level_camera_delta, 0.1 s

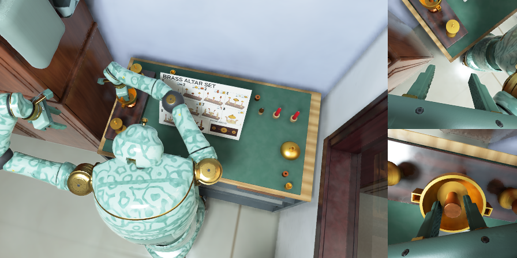R -361 1297 663, 0 100 0, -20 0 98, 37. L -535 1034 426, 28 95 15, 45 1 -89, 58. Base. Camera 1444, -2 94 35, 100 2 0

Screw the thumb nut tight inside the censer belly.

R500500500500447500500 L500500500 B500500500
